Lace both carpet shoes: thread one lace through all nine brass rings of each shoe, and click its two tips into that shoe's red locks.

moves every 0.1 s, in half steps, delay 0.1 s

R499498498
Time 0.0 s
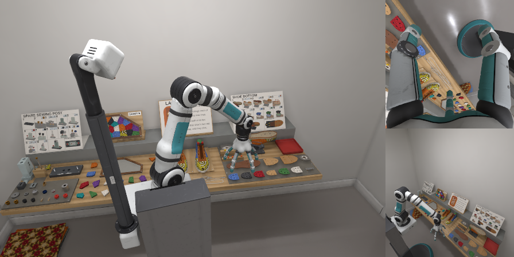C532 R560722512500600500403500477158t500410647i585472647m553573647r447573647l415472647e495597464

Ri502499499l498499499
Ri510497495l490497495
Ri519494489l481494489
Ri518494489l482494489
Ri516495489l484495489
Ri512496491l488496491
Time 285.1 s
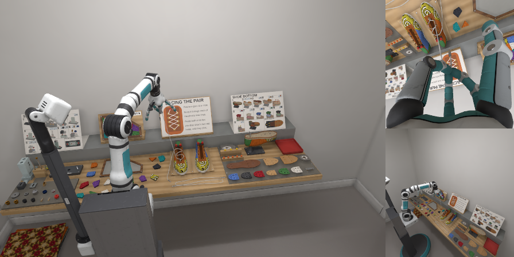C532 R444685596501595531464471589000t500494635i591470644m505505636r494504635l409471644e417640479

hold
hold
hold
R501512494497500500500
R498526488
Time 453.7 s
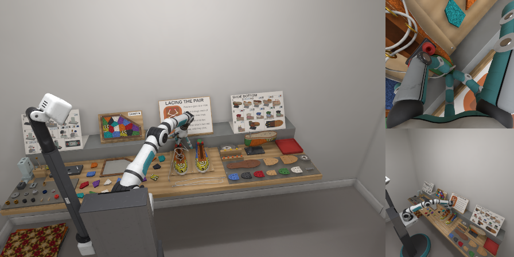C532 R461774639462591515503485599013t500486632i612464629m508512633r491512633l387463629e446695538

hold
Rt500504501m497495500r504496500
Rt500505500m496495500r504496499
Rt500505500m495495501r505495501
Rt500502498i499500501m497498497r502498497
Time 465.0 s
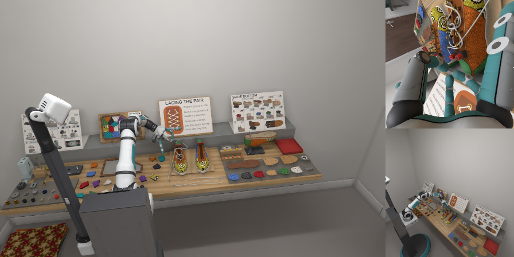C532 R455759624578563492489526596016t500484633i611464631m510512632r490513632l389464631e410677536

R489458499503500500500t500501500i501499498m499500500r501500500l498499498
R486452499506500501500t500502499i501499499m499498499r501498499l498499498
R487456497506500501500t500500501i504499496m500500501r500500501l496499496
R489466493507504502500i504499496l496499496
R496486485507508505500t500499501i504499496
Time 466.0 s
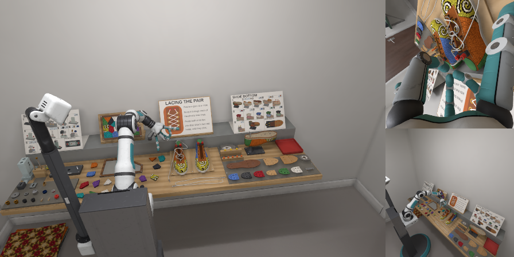C532 R451754614569572492507505600013t500486633i611464631m508512633r491512633l387463629e412665525

R507558414540552529500
R505562412538556531500
R507562414536558530500
R507562414531558531500
R507562414528558531500
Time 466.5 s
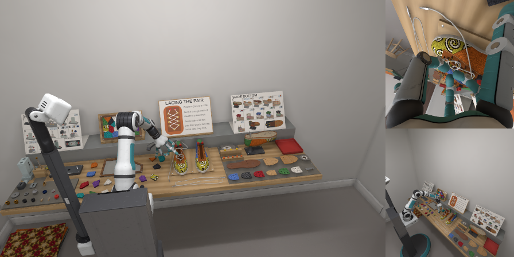C532 R452771592543590493556479580013t500485633i611464631m508512633r491512633l387463629e418654513

R505562412524560532500
R505562412521560532500
R506562417518560532500
R506556425513554531500
R505550434509544526500
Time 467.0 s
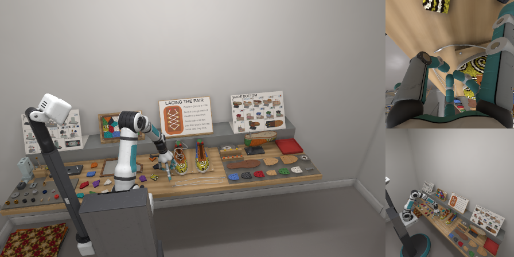C532 R452789570513599498594489533013t500485633i611464631m508512633r491512633l387463629e426651505

R503546451505532519500
R502542467502520512500
R501536486
R501530494500502503500
R499516498
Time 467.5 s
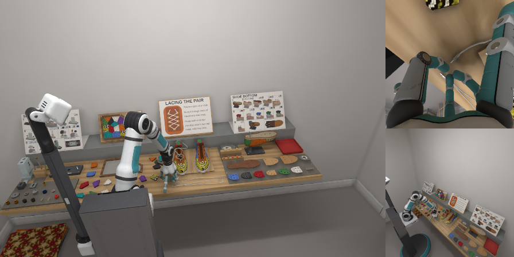C532 R452800561500600499599500512013t500485633i611464631m508512633r491512633l387463629e431654508

hold
R500498497
hold
hold
hold
R495502509
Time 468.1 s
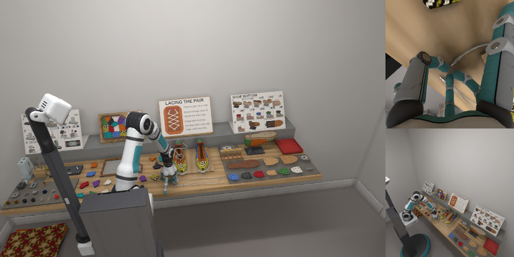C532 R452802561499600499599501512013t500485633i611464631m508512633r491512633l387463629e432654509

R491504520502500499500
R491508523
R491510518
R495514509
R500514503
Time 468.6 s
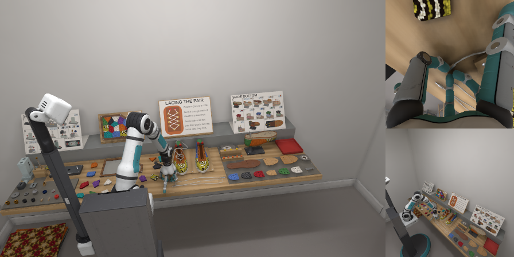C532 R450804565500600500599500512013t500485633i611464631m508512633r491512633l387463629e431657513

hold
hold
Rt500502500i502499498m499499500r501499500
Rt500505500m497496500r503496500
hold
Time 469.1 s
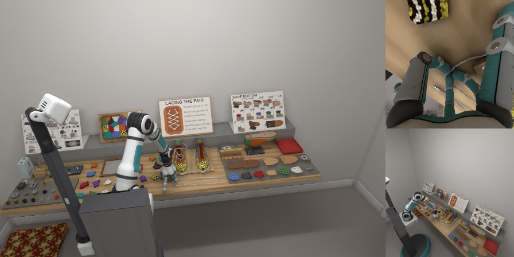C532 R450805566500600500599500512009t500488632i611464631m507510632r492510632l387463629e431657514

Rt500505500m497496500r503497500
Rt500499500m497496500r501501500
Rt500500499m499500500r501500500
R499504496t500503498i501500499m498499498r502498498l501501501
Rt500504498i498501502m498499498r503498498l504502504
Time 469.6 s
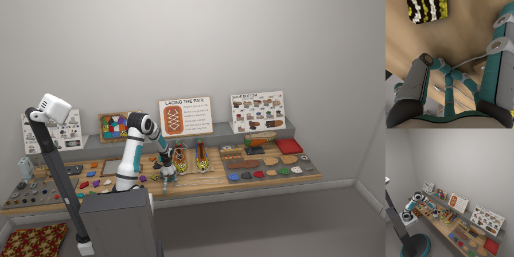C532 R450805566500600500599500512005t500490632i611464631m506507633r493508633l387463629e431657513

R499502496i496502504l506502505
R499494496i495502504m498498498l506502505
R499484496l506502505
R499476498i496501503l506502505
R500472500i495501503l506502504
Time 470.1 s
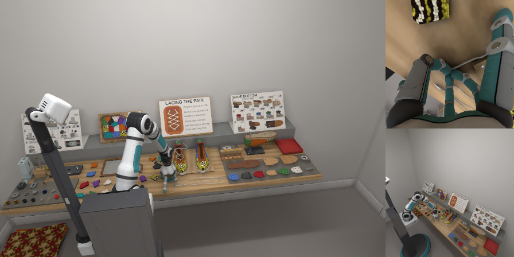C532 R450802566500600500599500512004t500491632i605466636m506508633r493508633l396466637e431656512

R502474499i495502504l502501502
R502478499i495502503
R500486497i496501502l501500501
Rl500499500
Ri498501501l499499499
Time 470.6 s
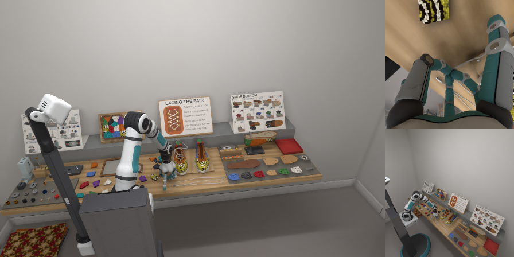C532 R450798566500600500599500512004t500491632i597468641m506508633r493508633l398467638e430653509

hold
R500496500
R501486504500496500500i499500501
R502476512502490499500
R500472528503476500500
R500470547506462501500
R501466567507448499500
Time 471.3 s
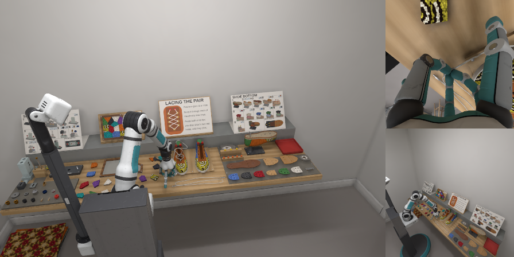C532 R450793571500600501597500525004t500491632i596469642m506508633r493508633l399467639e428653508

R501458580509438498500
R500454588511438494500
R502452590510440490500
R500450591507446484500
R500450591508454478500
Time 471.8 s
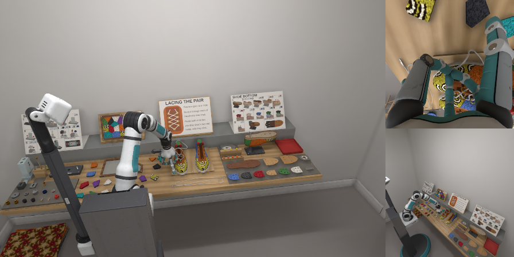C532 R450782593503600509569491571004t500491632i596469642m507508633r493508633l399467639e427655513

R499448589508458475500
R500450588505458478500
R506450591500456482500
R513456591494452487500
R522466580486452496500
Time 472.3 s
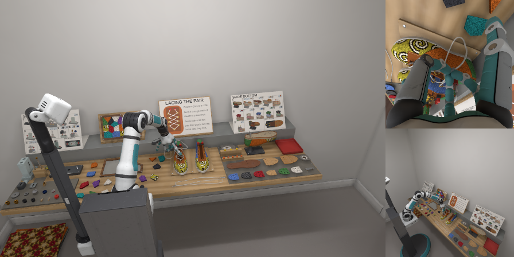C532 R451770616516597516536479591004t500491632i596469642m507508633r493508633l399467639e424659519

R528476568481452505500
R532484557482458510500
R530492548488466510500
R528508537494478508500
R526526528497490503500
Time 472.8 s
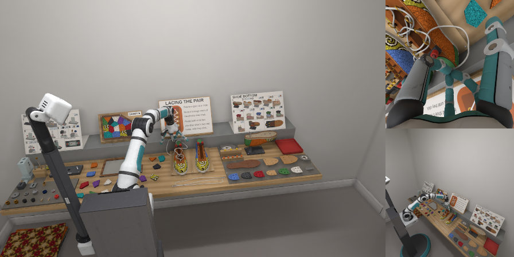C532 R459765635507600506495494600004t500491632i596469642m507508633r493508633l399467639e431680536

R522536518
R519538507
R517530502t500503498i499500500
R513520500i498501501m497497497r503497497l498500499
R507512499t500502498i501500499m498498498r502498498l497499498
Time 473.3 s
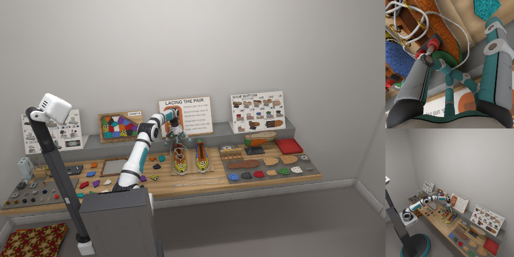C532 R464774639506600505493495600004t500491632i595469642m507508633r493509633l399467639e434688540

Rt500498500i510497494m500501499r500500499l496499497
R500498497t500495501i515495489m502503500r499503500l496499496
Rt500495501i514495489m502504500r498503500l491497492
Ri509497492l491497492
Rt500497500l491497492
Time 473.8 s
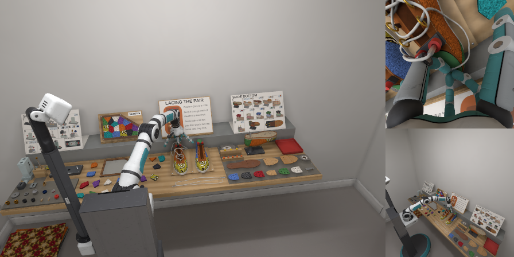C532 R465775639506600506493495600011t500487632i609464632m508511632r492511632l394465635e434689540

R499490498
R497480497l498499498
R497478497
Rt500501500
R500498497
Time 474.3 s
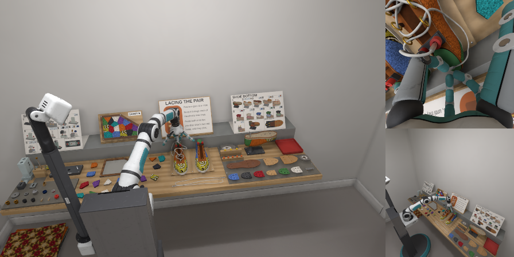C532 R464772639506600506493495600014t500485632i612463629m509512633r491511633l387463629e434687539

hold
hold
hold
hold
R497498497
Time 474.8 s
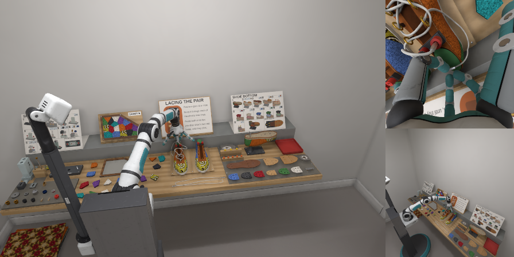C532 R465772639506600506493495600013t500486632i612463629m509512633r491511633l387463629e434687539

hold
hold
hold
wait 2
R500482497500502500500
R499468496500506500500
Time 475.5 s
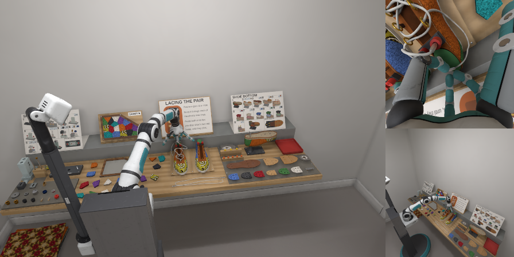C532 R464772639506600505493495600013t500486632i612463629m509512633r491511633l387463629e434687539

R498468494503518500500
R495478491506532498500
R494480489507548496500
R493478488509562495500
R491476486512574495500
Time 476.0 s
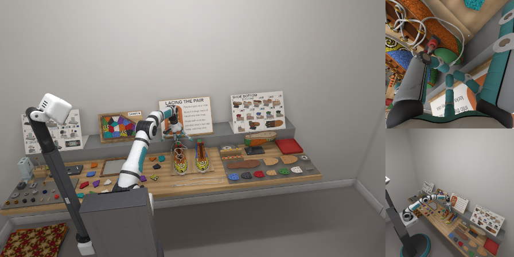C532 R463765637510599507522491597013t500486632i612463629m509512633r491511633l387463629e432682536

R490474485516584494500
R492474484519588495500
R490476485519588495500
R494482489520588496500
R495488494523588496500
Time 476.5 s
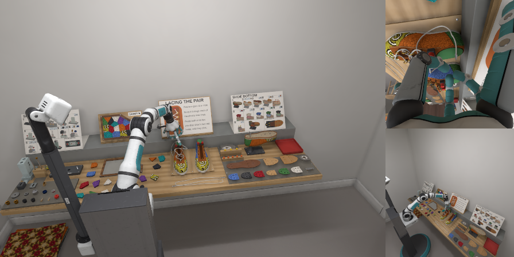C532 R461759634522597510583476551013t500486632i612463629m509512633r491511633l387463629e428673531

R496492495525588495500
R497494497526586497500
R499502498527586495500
R497510503527584495500
R495522507528584493500
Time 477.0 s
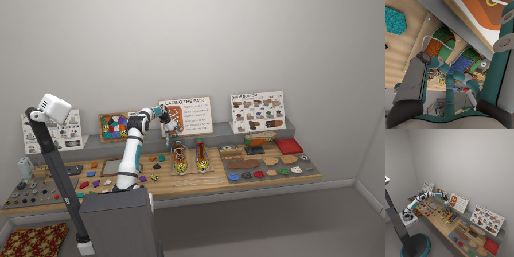C532 R461759634535593510588471462013t500486632i612463629m509512633r491511633l387463629e424672531

R498528510526582491500
R496532511525574490500
R496530511525566490500
R498526510522552492500
R498520507518540493500
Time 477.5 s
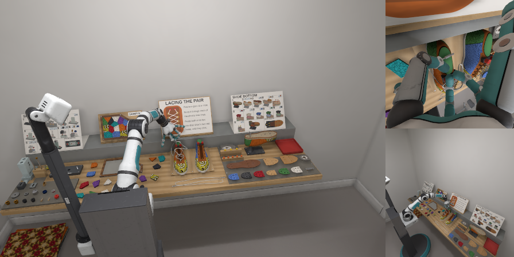C532 R460767637547588504544480412013t500486632i612463629m509512633r491511633l387463629e421681538

R500520503512524495500
R500518500506512498500
R500512497
hold
R500498497500500500500
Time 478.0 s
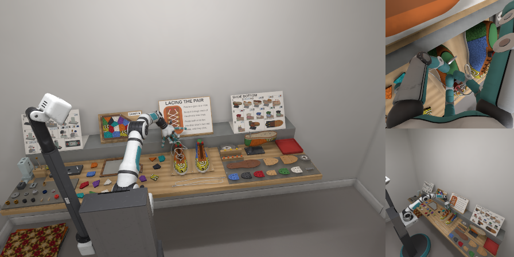C532 R460771638549587502532484407013t500486632i612463629m509512633r491511633l387463629e420684540

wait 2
R509500505497494500500
R519502510496488498500
R522506511496488498500
R516508507497492500500
R508512504497496500500
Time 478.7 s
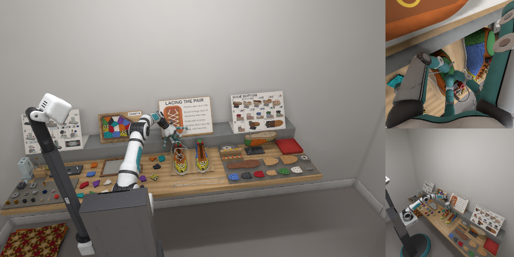C532 R464772640550587503539481410013t500486632i612463629m509512633r491511633l387463629e422687541

R503512500
R499508498
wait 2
Rt500501500m499499500r501499500
Rt500505500m497496500r503496500
hold
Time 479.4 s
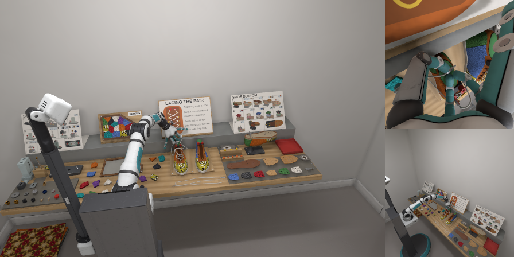C532 R464774640550587503539480410012t500486632i612463629m508512633r492511632l387463629e422689542

Rt500505500m497496500r503496500
Rt500505500m497496499r503496500
Rt500503500m496495500r502498500
Rt500499499m495495501r500500499
Rt500503497i499500501m497498497r502498497
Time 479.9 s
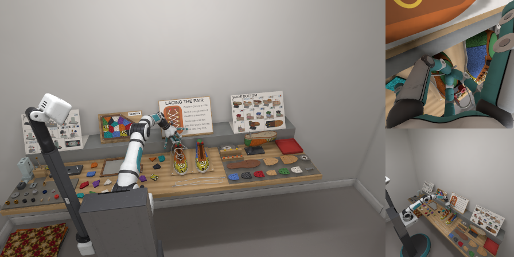C532 R464774640550587503539480410003t500491634i612463629m507507635r494507634l387463629e422689542

Rt500505496i497501503m497498495r503497497l503501503
Ri495502504r504497497l506502505
R500498497i494502505l507503506
R502490496i494502505l506502505
R503480497t500503497i494502504l506502505
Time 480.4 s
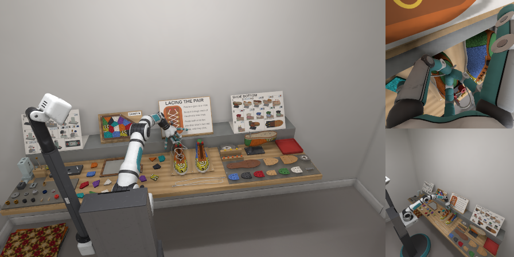C532 R464774640550587503539480410002t500492633i608465633m506506632r493508633l393465634e422689542

R502472499i494502504l506502505
R499472498i495502504l503501502
R500474497r503497498l499500499
R500478497i497501503
R500486497i496501502
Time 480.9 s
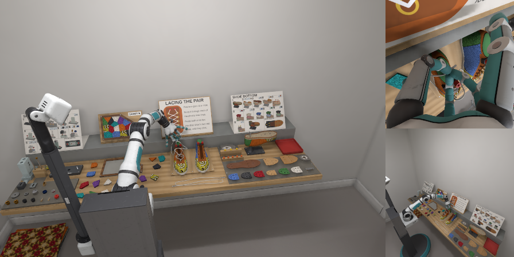C532 R464768640550587503539480410002t500492633i600468639m506506632r493508633l400468640e422686541

hold
hold
R502486499501500502500i501500500r503497497
R502474496505502503500t500506495i501500500m496497496r505495495
R504474492513510510500t500508493i498501501m495495495r506493493l497499498
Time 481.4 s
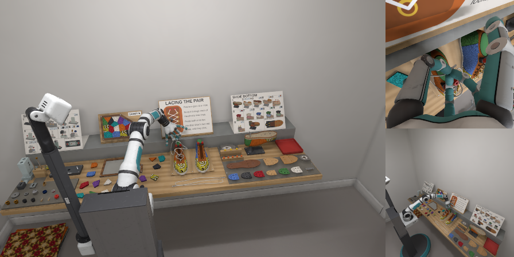C532 R464765641549587503539481410002t500492633i597468641m506506632r493508633l400468640e422684540

R505484488520516517500t500510492i495501502m494494494r507492492l498499499
R510490484527524527500t500512490i495501503m493493493r508490491
R513492481533530537500i496501502m493493492r508490490
R512490477541536546500t500512489l501500500
R512490474545542554500t500513488m493493492r509489489
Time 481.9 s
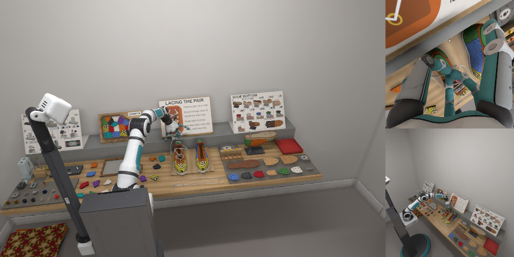C532 R465762638530594517520511403001t500492633i592470644m505505631r493508633l399467639e428671530

R511490473543542558500i501500500m493493493l502501501
R511494475539540556500t500514487r510488488l504501502
R509496477533536556500r510487487l504502503
R508496478529532554500t500515486m492493493l504502502
R509496480525530555500m492492492l503501502
